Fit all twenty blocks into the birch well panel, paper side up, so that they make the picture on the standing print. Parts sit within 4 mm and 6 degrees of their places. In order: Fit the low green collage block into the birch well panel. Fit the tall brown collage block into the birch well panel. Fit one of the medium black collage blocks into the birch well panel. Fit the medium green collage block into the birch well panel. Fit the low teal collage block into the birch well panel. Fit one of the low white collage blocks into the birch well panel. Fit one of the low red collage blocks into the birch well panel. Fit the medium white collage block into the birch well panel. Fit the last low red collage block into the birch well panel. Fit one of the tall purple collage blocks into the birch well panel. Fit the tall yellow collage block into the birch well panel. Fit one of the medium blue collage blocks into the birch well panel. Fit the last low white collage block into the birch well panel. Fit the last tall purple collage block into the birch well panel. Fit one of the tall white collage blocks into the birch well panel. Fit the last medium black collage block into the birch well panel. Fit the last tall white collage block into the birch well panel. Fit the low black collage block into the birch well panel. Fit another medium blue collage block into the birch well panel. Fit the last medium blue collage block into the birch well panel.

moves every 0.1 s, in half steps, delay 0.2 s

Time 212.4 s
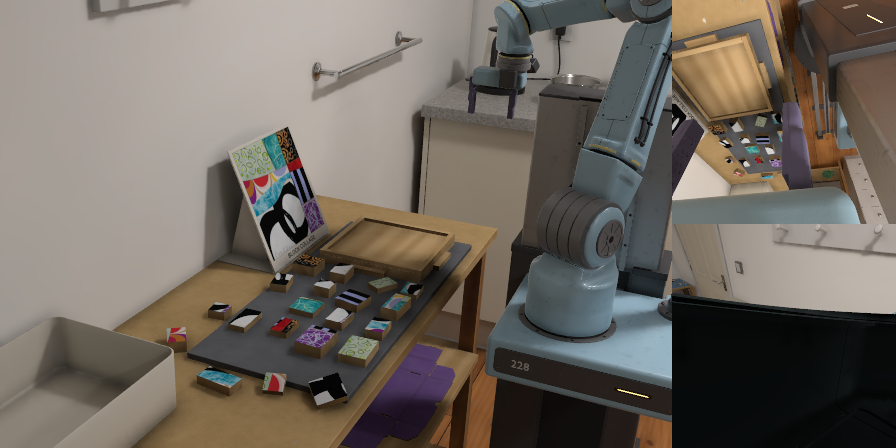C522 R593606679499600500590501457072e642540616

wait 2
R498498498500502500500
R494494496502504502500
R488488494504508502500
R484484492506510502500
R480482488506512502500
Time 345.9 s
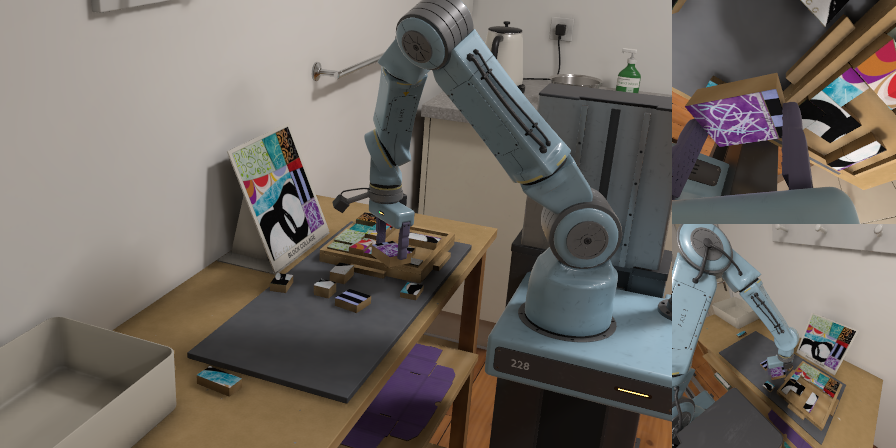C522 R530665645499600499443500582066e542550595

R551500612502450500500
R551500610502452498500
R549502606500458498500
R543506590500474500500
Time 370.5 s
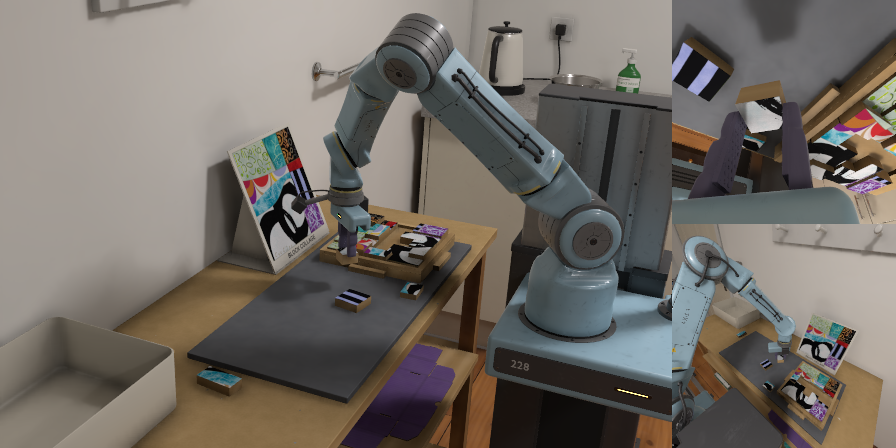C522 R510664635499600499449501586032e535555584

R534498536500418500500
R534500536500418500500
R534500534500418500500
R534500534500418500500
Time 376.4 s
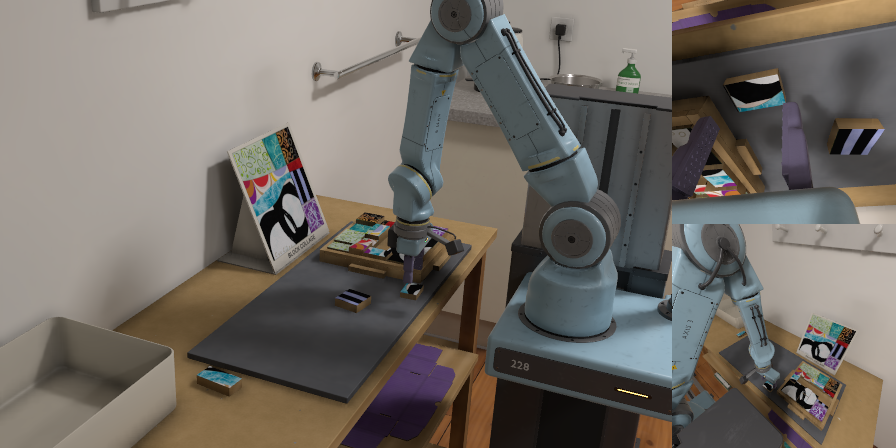C522 R540674617500600499462499408057e556543605

hold
R502506500
R502516500
R500524500
R500524498
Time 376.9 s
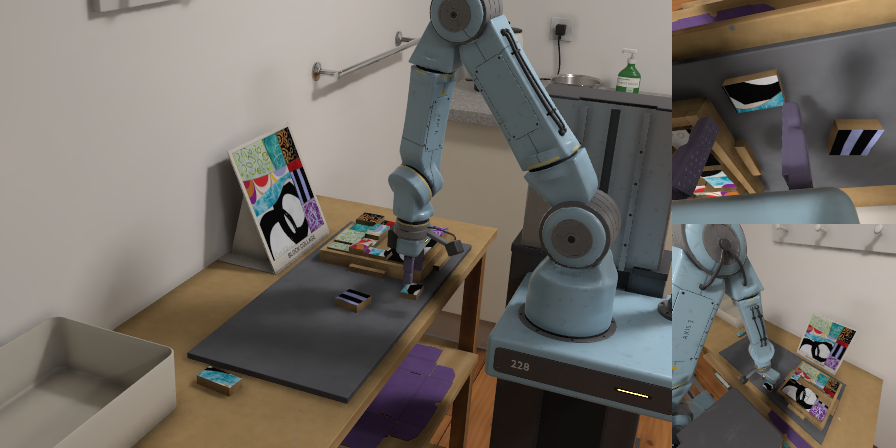C522 R540675617499600499462499408057e554545607

R500524498
R500522500
R500516502
R500508500
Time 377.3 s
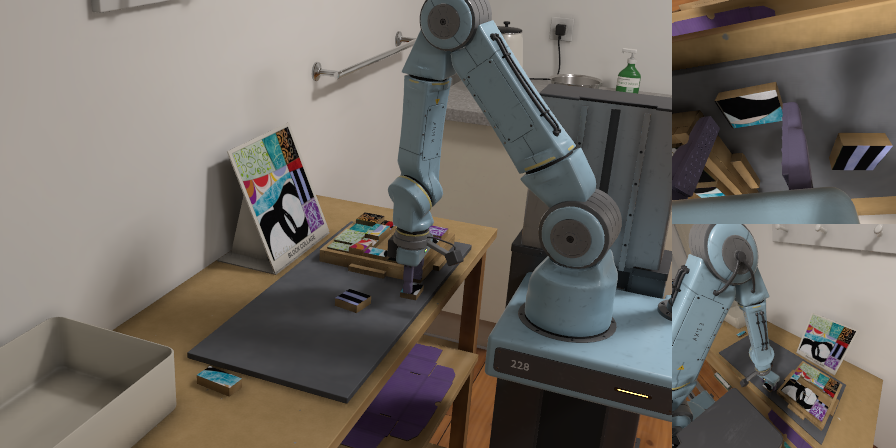C522 R540679617500600499462499408057e551548610

R500502500500500500488
hold
hold
hold
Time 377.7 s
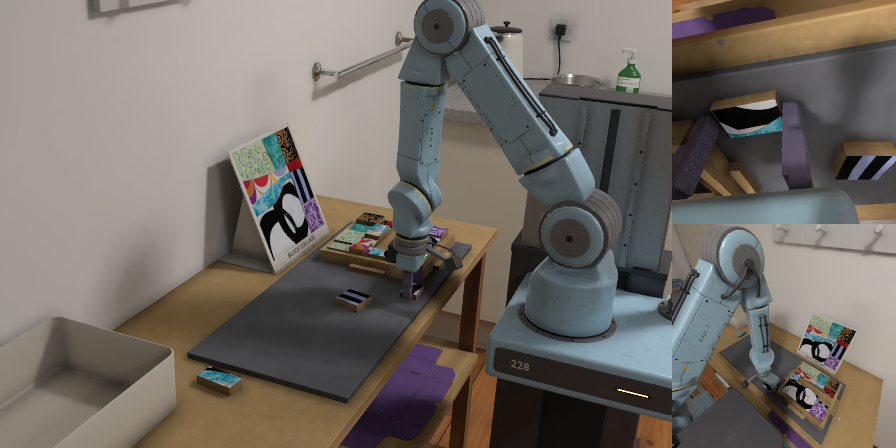C522 R540682617500600499462499408055e550550612

hold
hold
R500500500500500500490
hold
hold
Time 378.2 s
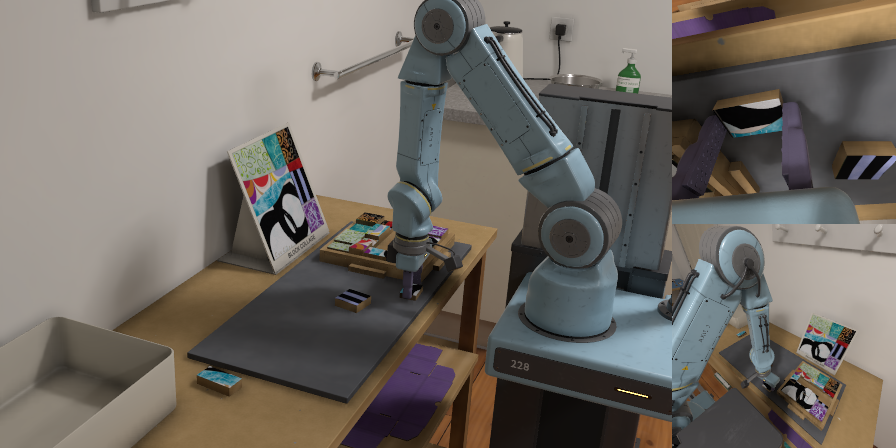C522 R540682617499600499462499408049e550550612

hold
R500492500
R500476500
R500452506
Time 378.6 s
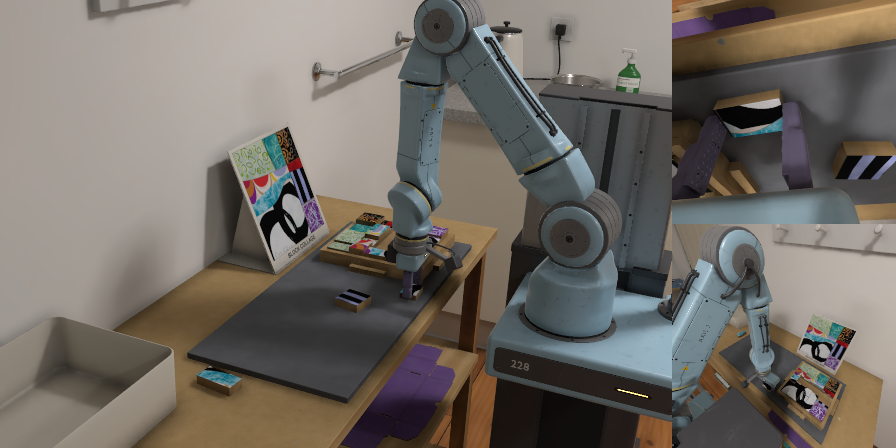C522 R540681617499600499462499408049e550549611

R498430516500502500500
R496432546
R489456588500502500500
R487480620500504500500
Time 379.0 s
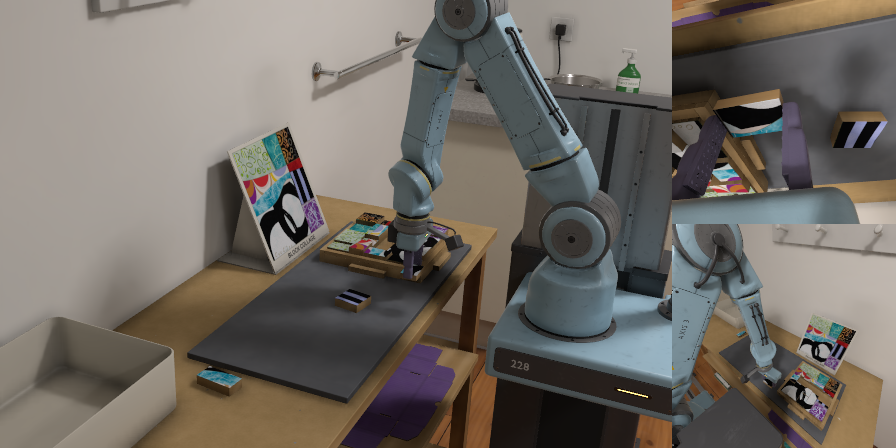C522 R540668622499600500461499408049e560540603

R487492630500504500500
R487498630500504500500
R485500630500504500500
R487504618
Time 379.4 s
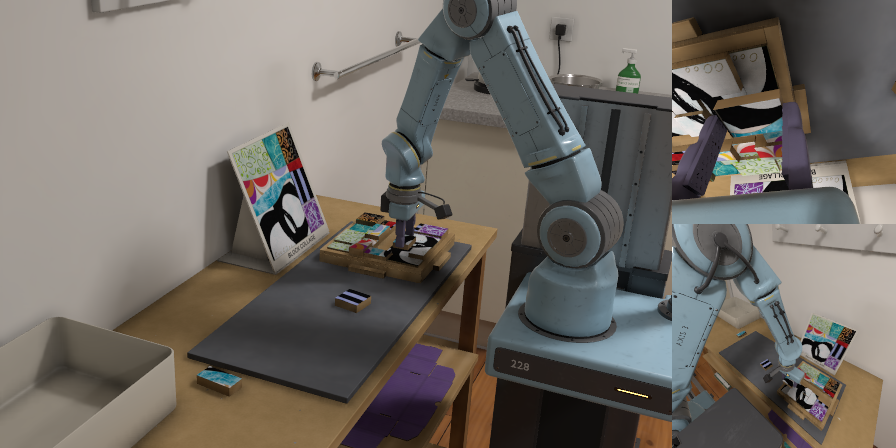C522 R536665649499600499458499409049e562544616

R491508602502502500500
R493514574
R496520544
R498518520
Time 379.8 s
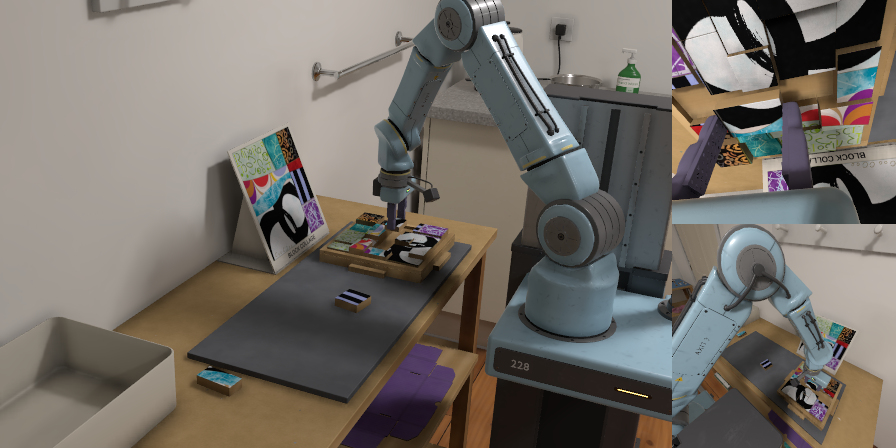C522 R534667671499600499457499410049e560552627

R500510506
R500502500
hold
hold
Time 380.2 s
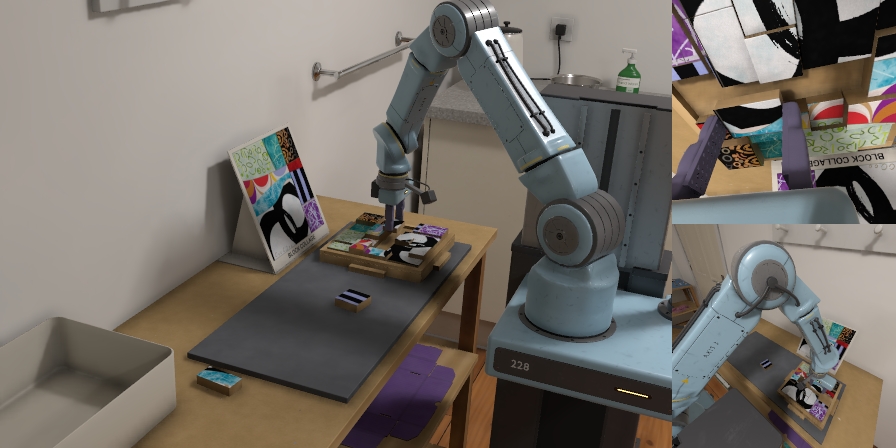C522 R534670673499600499457499410049e559554630

R500502500
R500504498
R500508498
R500508498
R500510500
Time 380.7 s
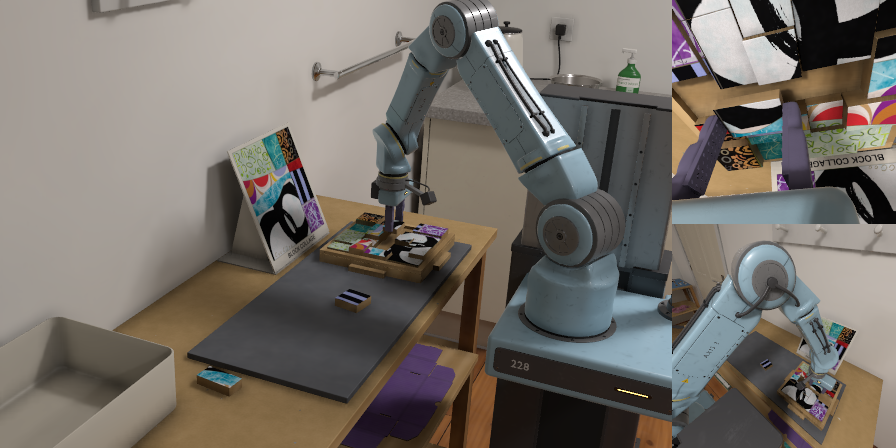C522 R534671673499600499457499410049e559554630

R500510500
R500508500
R500508500
R500508500
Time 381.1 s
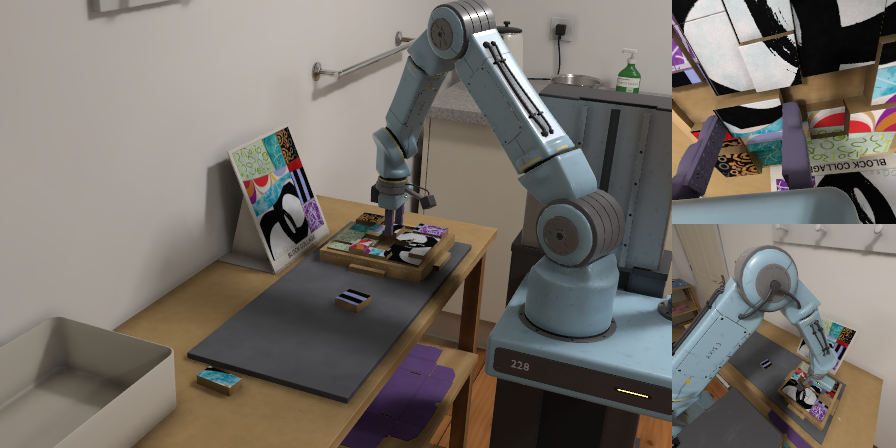C522 R534672673499600499457499410049e558555631

R500510500
R500510500
R500508500
R500508500
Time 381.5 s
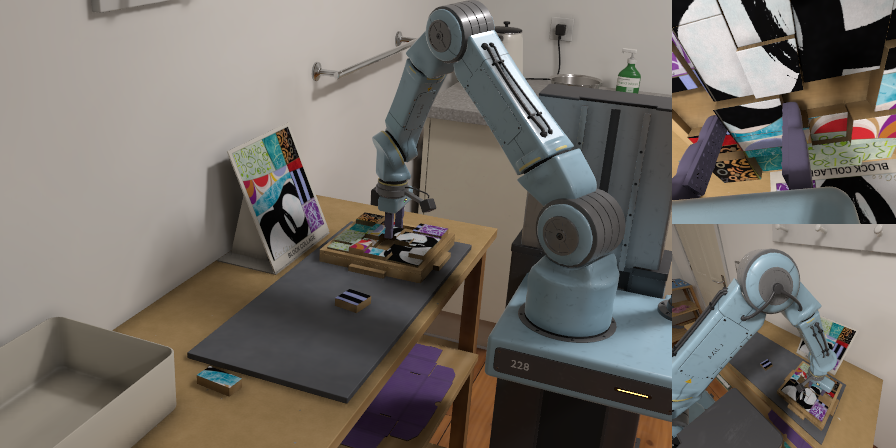C522 R534675673499600499457499410049e557557632

R500510498
R500508498
R500506500
hold
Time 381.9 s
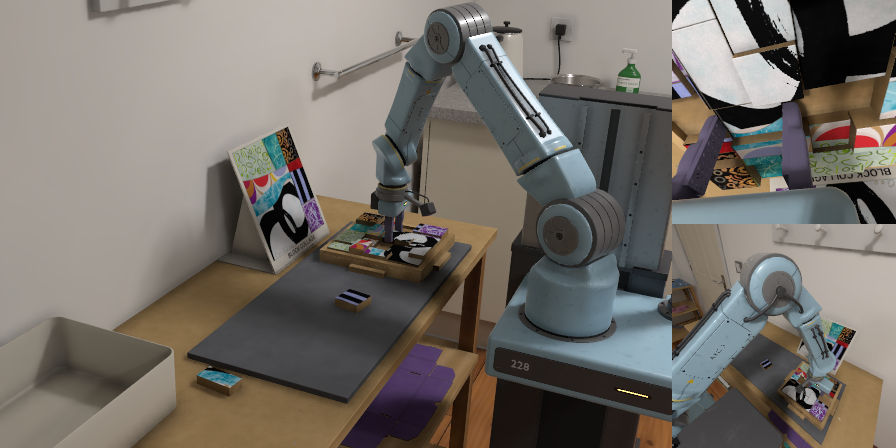C522 R534676673499600499457499410049e557558633

hold
R500500500
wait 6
R500500500498500500510
R500500500498500500506
hold
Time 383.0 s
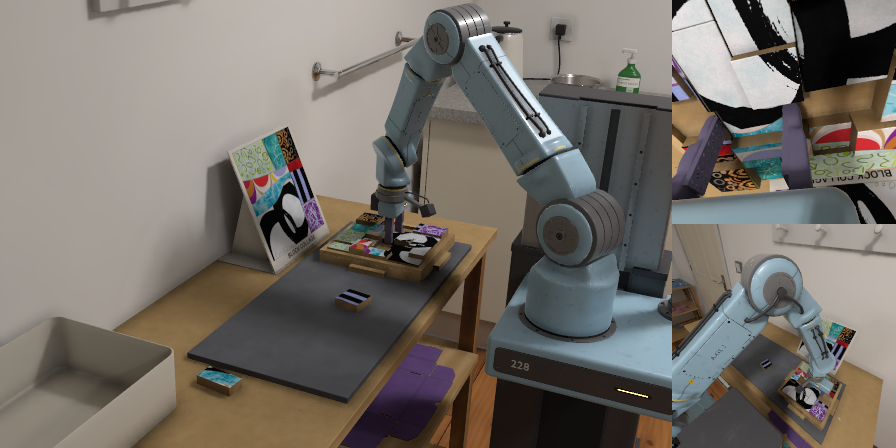C522 R534677673499600499457498410049e557558633

hold
hold
R500498500
R500492498
R500476498
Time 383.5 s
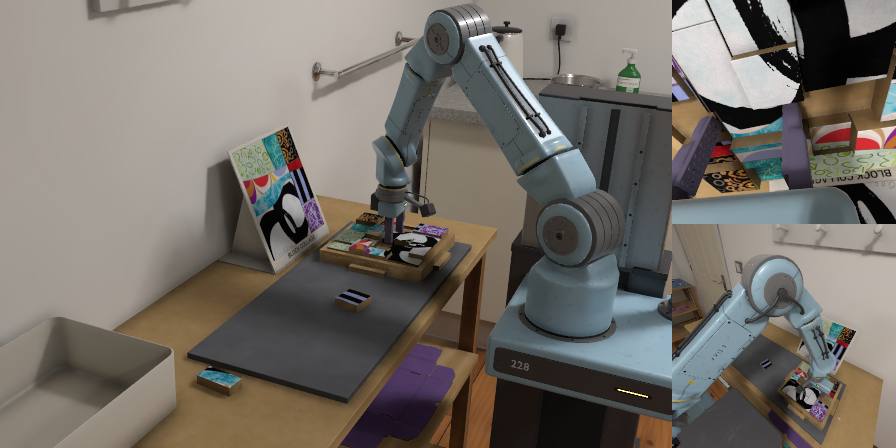C522 R534677673499600498457498410055e557558633

R496462494
R482456474
R464460446500502500485
R449476416
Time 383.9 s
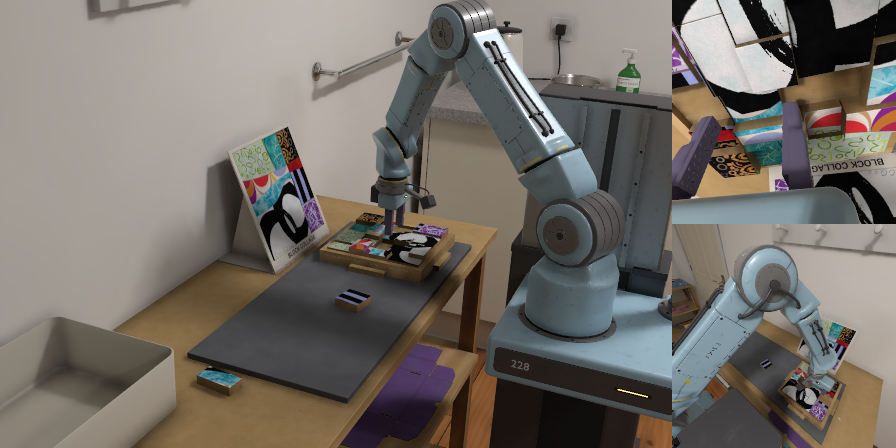C522 R532670670499600499457498410055e558553628

R439492397500502498500
R433500389500502498500
R435500389500502500500
R435500387500504500500
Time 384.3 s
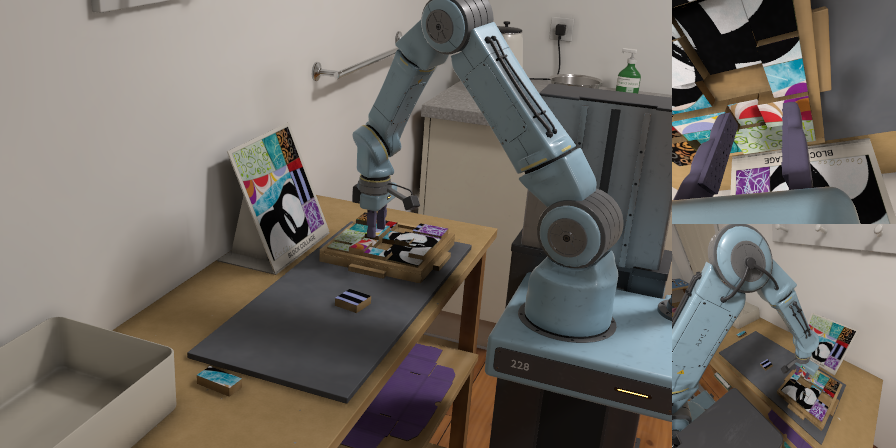C522 R520666649500600499455499411040e552549613

R435500387
R433500389500502500500
R435500389500504500500
R435502389
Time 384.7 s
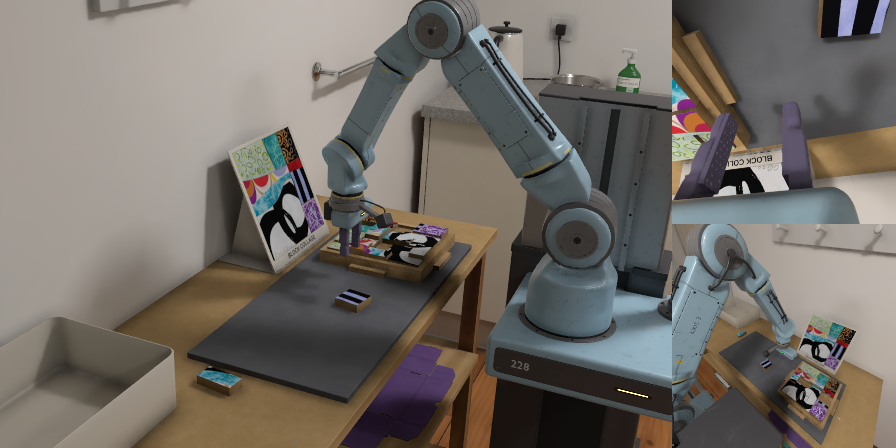C522 R506666624500600499453499412040e544549597

R435502387498502500500
R435502389498502502500
R435500387500504502500
R435502385500504500500
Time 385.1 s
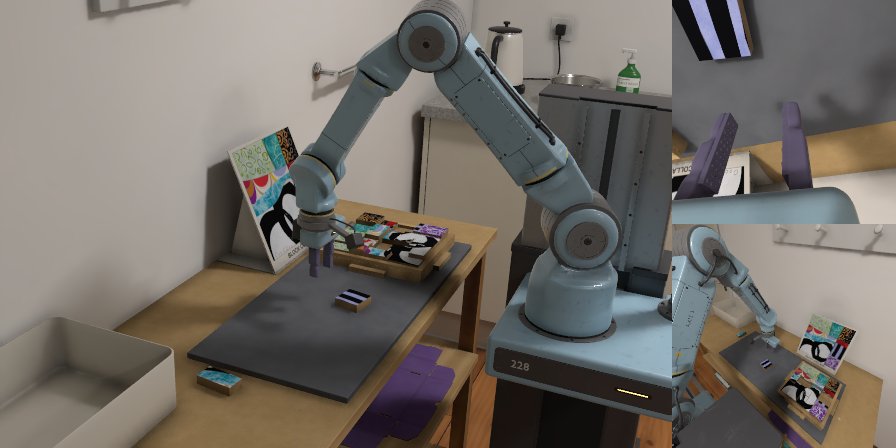C522 R492667600500600498451499413040e539551581

R435502387
R435502389500502500500
R435502389500504500500
R435502387
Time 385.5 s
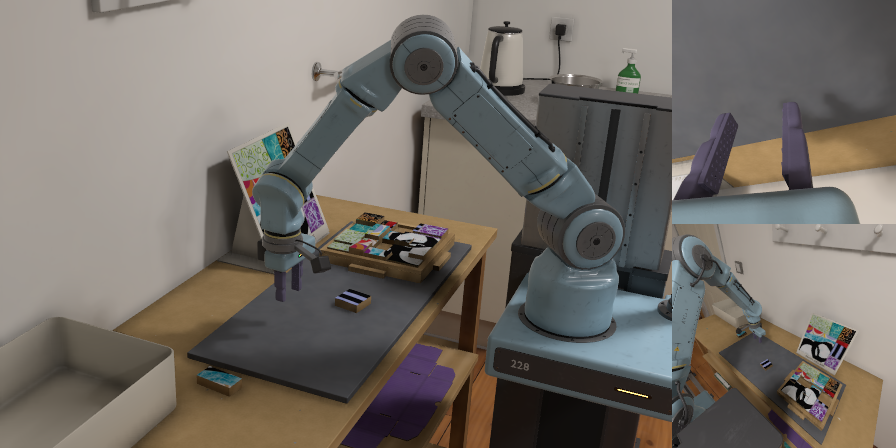C522 R480667578501600499449499414040e535555568

R433502387500502500500
R435504391
R437512397500502502500
R451532418
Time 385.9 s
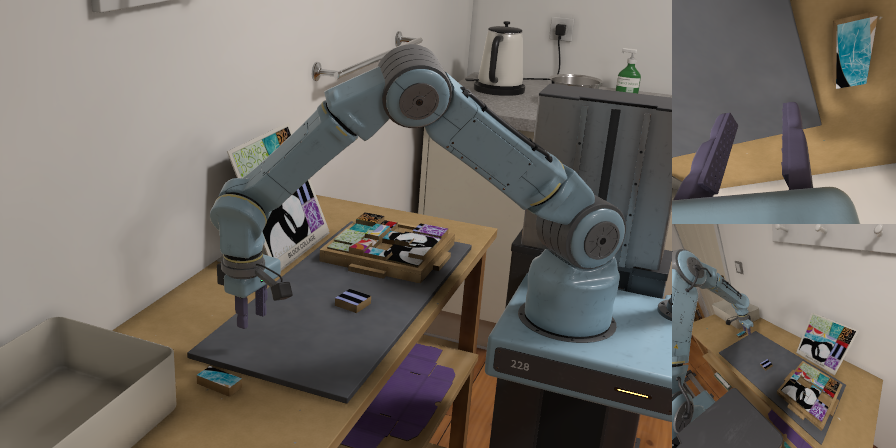C522 R466667554501600499447500415040e530564553

R468550446
R482550474
R492536492
R498518500
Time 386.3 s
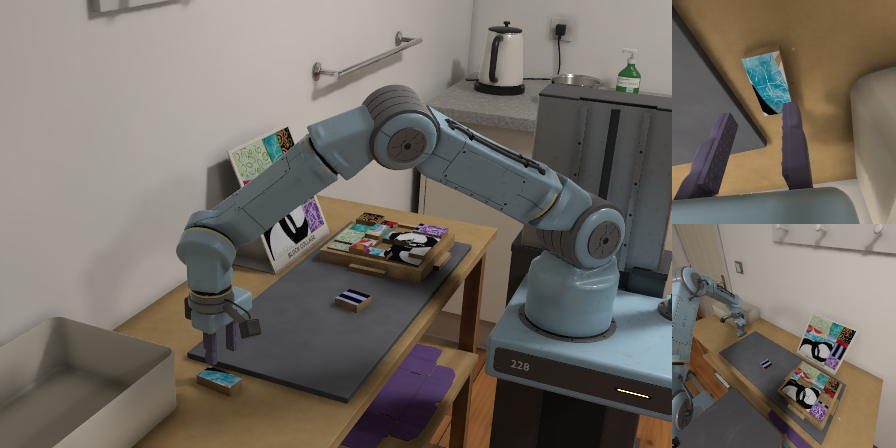C522 R457675538501600499447500415040e525577543

hold
hold
hold
R502510502
R502520502
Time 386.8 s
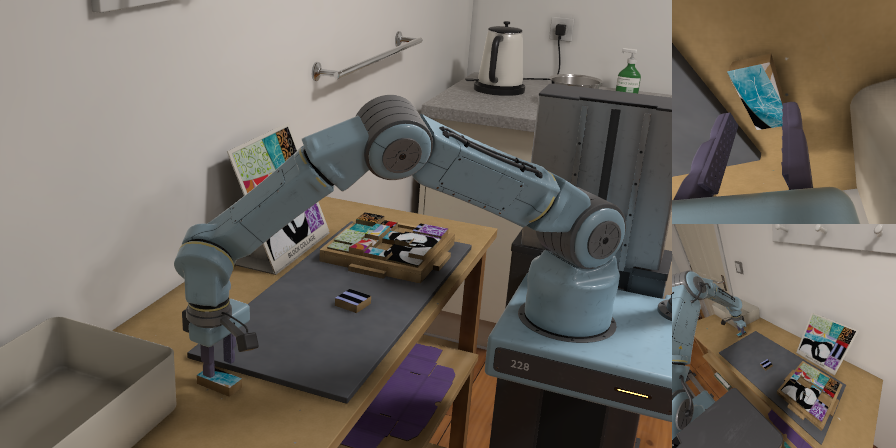C522 R456679537501600499447499415040e523581543

R500522500498502500500
R500518500
R500510500500500500500
R500504500500500500488
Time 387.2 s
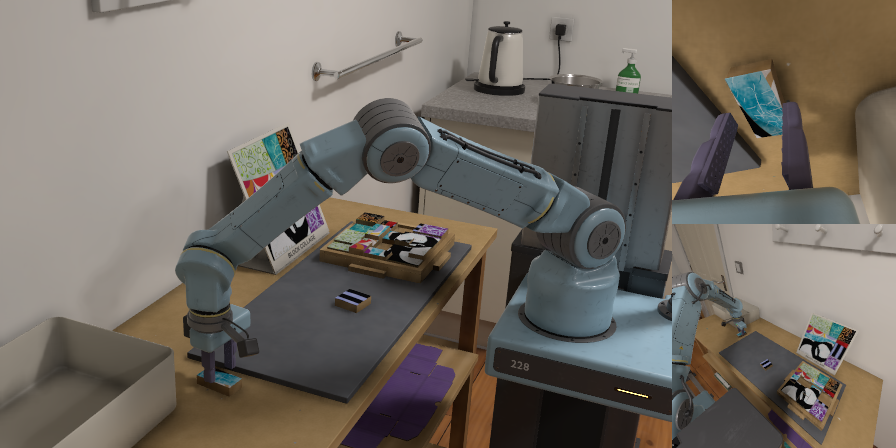C522 R456682538501600498446499416040e522583543

hold
hold
hold
hold
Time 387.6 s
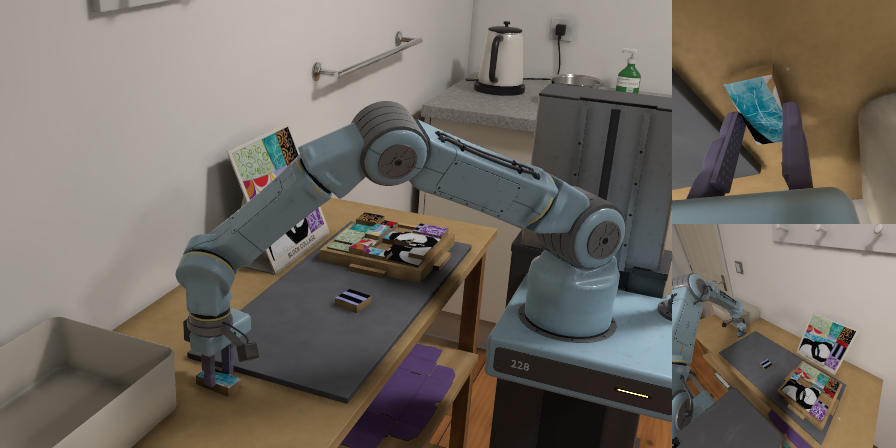C522 R456683538501600498446499416033e521583543

hold
R500500500500500500490
hold
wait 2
R500498500
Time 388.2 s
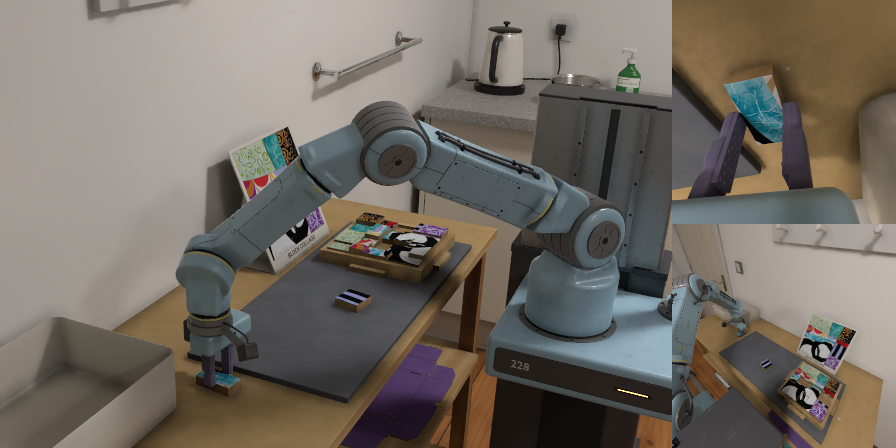C522 R456683538501600498446499416032e521583543

R500484500
R500466500
R502442502
R506426510500506500500
R524428544500516500500
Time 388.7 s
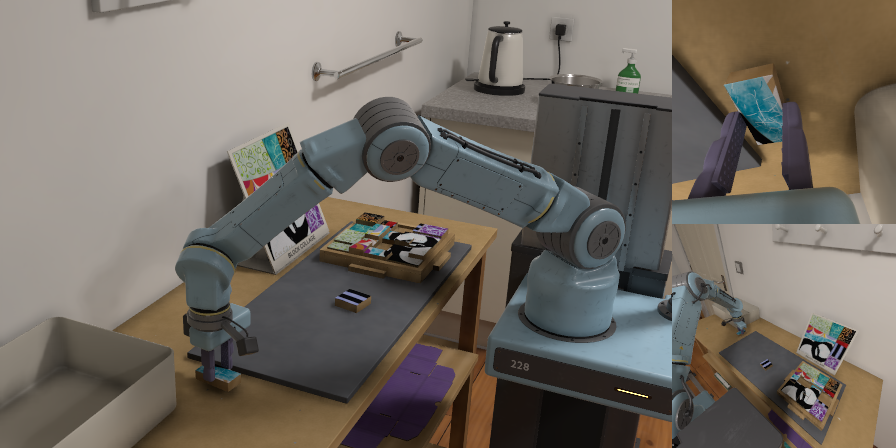C522 R456679538501600498446498416032e523581543

R543446578500524500500
R555470600500530500500
R559490609500536498500e524450548
R561500611500538498500e520460550
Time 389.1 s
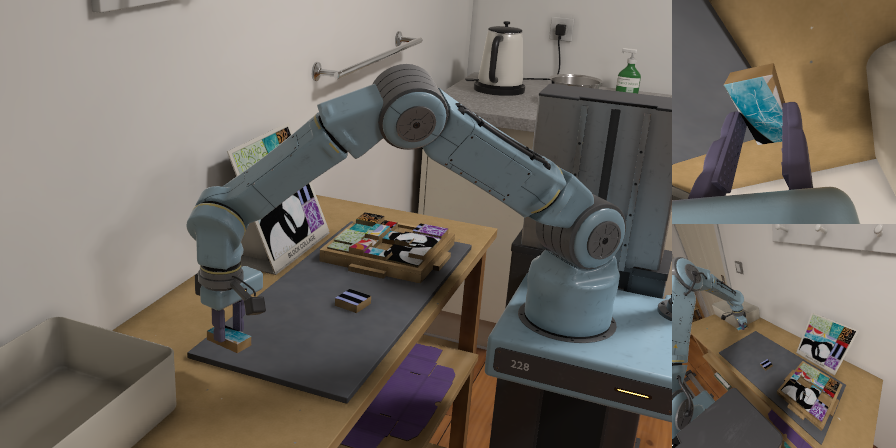C522 R463664550500600498435498424032e531565550

R561500613502540498500e518464546
R561498611502540500500e518470544
R561498611500540500500
R561500611500540500500
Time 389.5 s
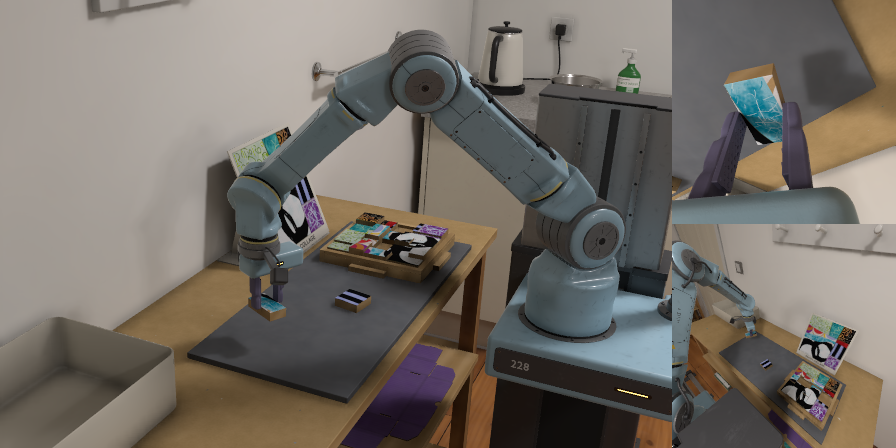C522 R476664574500600499416499446032e535557560

R561500611500540500500
R561500611500538498500
R561498609500538498500
R561498609500540500500
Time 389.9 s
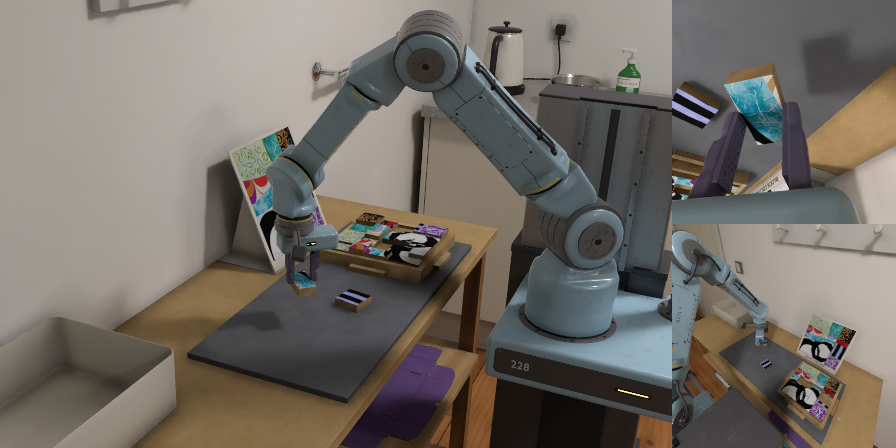C522 R489664598499600498404499474032e537553572

R561500611500540500500
R559500611500538500500
R561500611500540500500
R561500611500540500500
